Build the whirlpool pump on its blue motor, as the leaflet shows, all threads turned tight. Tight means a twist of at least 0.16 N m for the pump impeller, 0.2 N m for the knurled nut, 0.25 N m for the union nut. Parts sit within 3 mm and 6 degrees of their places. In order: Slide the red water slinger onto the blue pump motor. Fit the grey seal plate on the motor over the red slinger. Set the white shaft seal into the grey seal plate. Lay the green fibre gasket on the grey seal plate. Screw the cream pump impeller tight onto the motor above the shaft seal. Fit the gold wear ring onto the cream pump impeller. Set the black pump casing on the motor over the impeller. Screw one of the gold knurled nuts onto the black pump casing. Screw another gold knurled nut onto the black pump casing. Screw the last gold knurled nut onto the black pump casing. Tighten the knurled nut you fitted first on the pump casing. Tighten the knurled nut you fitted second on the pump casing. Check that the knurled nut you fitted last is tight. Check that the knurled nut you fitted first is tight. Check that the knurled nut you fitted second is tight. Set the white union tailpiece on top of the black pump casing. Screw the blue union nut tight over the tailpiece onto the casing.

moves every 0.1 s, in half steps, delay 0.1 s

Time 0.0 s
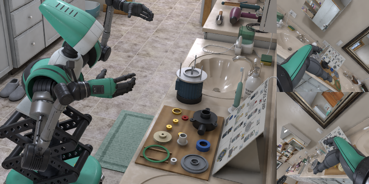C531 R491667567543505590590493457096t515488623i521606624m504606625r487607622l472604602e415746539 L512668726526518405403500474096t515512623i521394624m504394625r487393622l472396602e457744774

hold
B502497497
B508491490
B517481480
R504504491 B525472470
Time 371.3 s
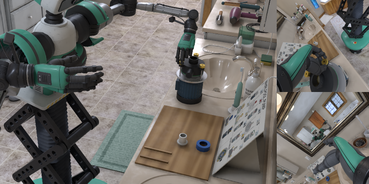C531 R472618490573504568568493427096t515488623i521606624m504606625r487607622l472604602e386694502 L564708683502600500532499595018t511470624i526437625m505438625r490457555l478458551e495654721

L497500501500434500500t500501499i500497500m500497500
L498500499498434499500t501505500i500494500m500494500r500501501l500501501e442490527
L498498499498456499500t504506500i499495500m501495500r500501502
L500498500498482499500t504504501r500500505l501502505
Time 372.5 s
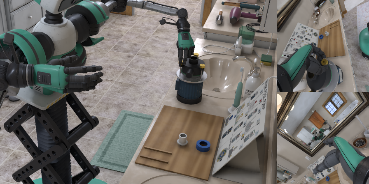C531 R472618490573504568568493427096t515488623i521606624m504606625r487607622l472604602e386694502 L563708683501600500486500599023t515472624i523434625m507435625r490459566l478461560e483651726

Lt500498500i500504500m500506500
Lt500501500i500505500m500500499
Li500505500
Lt500498500i500500499m500503499
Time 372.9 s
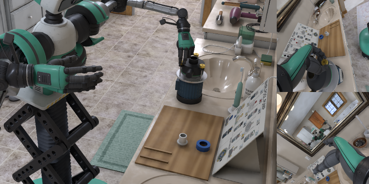C531 R472618490573504568568493427096t515488623i521606624m504606625r487607622l472604602e386694502 L564708683501600500486500599021t515473625i524439626m506436625r490460566l478461560e483651726

Lt501485496i499504498m499509497r500500499l501500499
Lt502476492i498510496m499513495r500500497l501500497
L499500502500504500500t502476492i498511497m499513495
L499500502498510499500m500514495r500500497l501500497
L499500502500524500500i498511496r500500497l501499497
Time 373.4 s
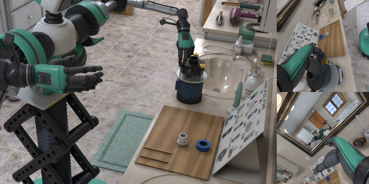C531 R472618490573504568568493427096t515488623i521606624m504606625r487607622l472604602e386694502 L563708683501600500487500599016t516470624i524439625m506437625r490460564l479461557e483651726

L501500503500542500500t501478492
L499500502500542500500t500476491m499514493r500500497l500500498
L499500502500526500500t498473489i498514495m499515493r500499497l500500498
Lt497471488i498516494m499515492l500500498
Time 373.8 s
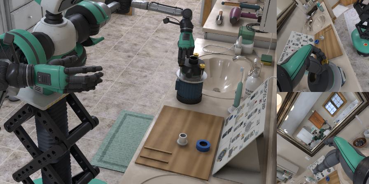C531 R472618489573504568568493427096t515488623i521606624m504606625r487607622l472604602e386694502 L564708683502600499510501600016t520470624i523438625m506439626r490460561l479460554e488652724

Lt496470487m499516492r500499497l500499498
Lt495470487
L499500502502512501500r500499498l500499499
L499500502502534501500
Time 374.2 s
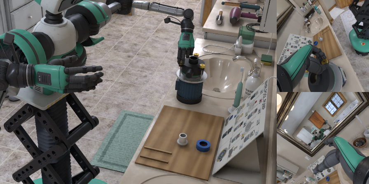C531 R472618490573504568568493427096t515488623i521606624m504606625r487607622l472604602e386694502 L564708683502600499513501599015t520469624i523438625m505439625r490459557l479460552e489653724

L499500502500538500500t494471488r499499499l500499499
L499500502500524500500
Lt491472488r500499499
hold
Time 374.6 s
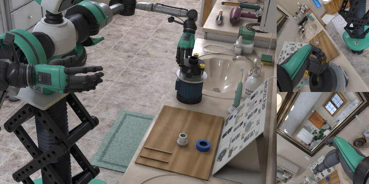C531 R472618490573504568568493427096t515488623i521606624m504606625r487607622l472604602e386694502 L564708683502600499532501595013t522467624i524439625m504439625r490458556l478458551e494654721

Lt489473488m502517492r500499500
Lt495486495i499508497m501509496
Lt500499500i499500500m499500500r500501500
L497500501t500501500i500499500m499499500r500501500
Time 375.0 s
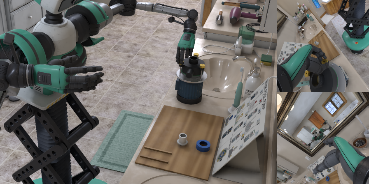C531 R472618489573504568568493427096t515488623i521606624m504606625r487607622l472604602e386694502 L564708683502600499532501595014t522468624i525438625m505439625r490457556l478458551e494654721

Lt499501500i500499500m500498500
Lt499502500i500498500m500498500
Lt499502500i500497500m500498500
Lt496509500i500492500m501491499r500501504l500501503
Lt495508500i500494500m501490499
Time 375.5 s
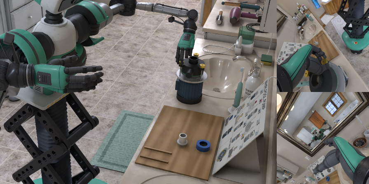C531 R472618490573504568568493427096t515488623i521606624m504606625r487607622l472604602e386694502 L563708683502600499533500594020t522470624i524435625m503436626r490458556l478458551e494654721

Lt495505500m502493499r500501507l501502506
Lm502499500l500501504
Lt498500500r500500504l500500503
Lr500500502l500500502
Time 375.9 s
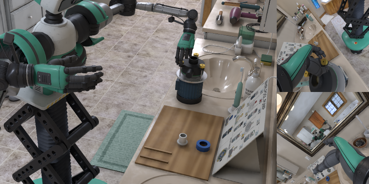C531 R472618490573504568568493427096t515488623i521606624m504606625r487607622l472604602e386694502 L563708683502600499533500594034t517477624i524429625m505427625r490459563l478461556e494654721

Lt499500500r500500502
hold
Ll501500501
L500490500t499501500i499499500r500500501
L500474500500502500500
L501462503500508500500l500500501
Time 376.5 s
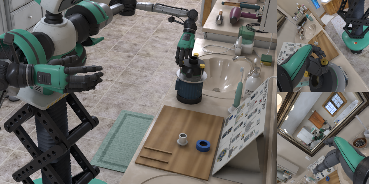C531 R472618490573504568568493427096t515488623i521606624m504606625r487607622l472604602e386694502 L563708683502600499533500594034t515478624i524429625m506428625r490459566l479461559e494654721

L505462504500520500500
L508470506502530501500
L511480509502536501500
L511486509502538501500
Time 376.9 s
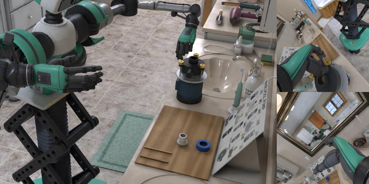C531 R472618490573504568568493427096t515488623i521606624m504606625r487607622l472604602e386694502 L564700684502600499547500588035t515478624i523428625m506428625r490459566l479461560e499654718

L510490511500540500500
L509492510500540500500
L509494510502540501500
L508496506503536499500e528492477
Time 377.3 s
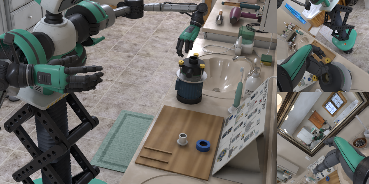C531 R472618490573504568568493427096t515488623i521606624m504606625r487607622l472604602e386694502 L566698687502600499570500572035t515478624i523428625m506428625r490459566l479461560e506655712

L507498505503532499500e521478481
L507498505502526501500e518470484
Re500500500 L505498509502526501500e518462479
Re498502499 L509500510500532500500e518458475
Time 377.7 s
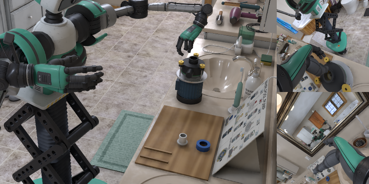C531 R472618490573504568568493427096t515488623i521606624m504606625r487607622l472604602e386693502 L568698687502600499582499557035t515478624i523428625m506428625r490459566l479461560e509652709

L510498513500536500500e518456469
L510498513502538501500e519460467
L508498512502538501500e516464468
L508498512503540499500e515468472
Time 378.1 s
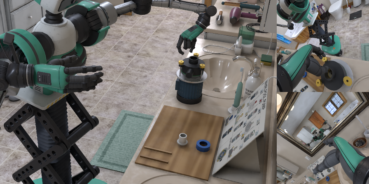C531 R472618490573504568568493427096t515488623i521606624m504606625r487607622l472604602e386693502 L570698690502600499595499532035t515478624i523428625m506428625r490459566l479461560e514642701

L509498510502540501500e514480473
L509498510502540501500e510484478
L509504510502538501500e508490482
L508502508501534498500
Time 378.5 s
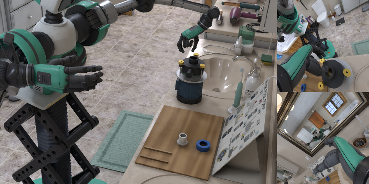C531 R472618490573504568568493427096t515488623i521606624m504606625r487607622l472604602e386693502 L571698692502600499600498507035t515478624i523428625m506428625r490459566l479461560e516639698

L504500502501520498500
L500500500
hold
hold
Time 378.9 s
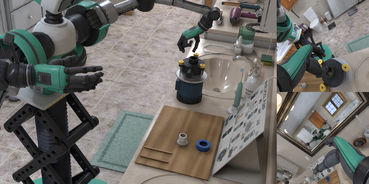C531 R472618490573504568568493427096t515488623i521606624m504606625r487607622l472604602e386693502 L572698692503600499600497492035t515478624i523428625m506428625r490459566l479461560e516638697

hold
L502498501500496500500
L501498503500490500500
L501500503500486500500
L501500503500484500500
